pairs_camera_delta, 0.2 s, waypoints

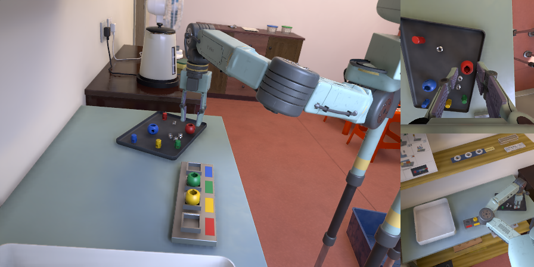R -27 -52 965, -11 89 44, 97 20 -15, 40. Camera 440, 11 -89 -44

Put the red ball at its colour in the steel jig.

position x=-1 y=+3 z=+1 rotation rx=+0.1 ry=+0.0 rz=+0.0
